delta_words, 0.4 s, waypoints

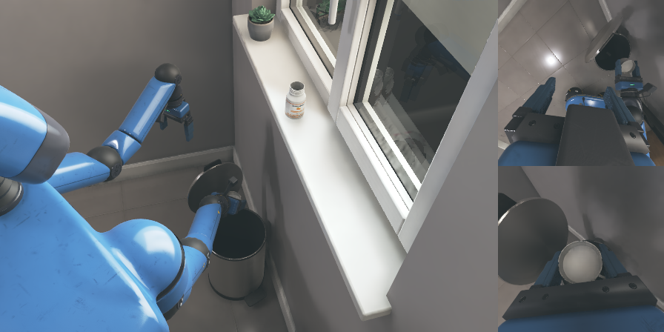R -45 1338 1001, 29 71 65, 91 0 -40, 66. L -230 1081 1094, 0 100 0, 86 0 -51, 94. Camera 1894, 1 75 66, 100 -1 0

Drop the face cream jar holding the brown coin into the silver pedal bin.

R down 93 close 10 L down 93
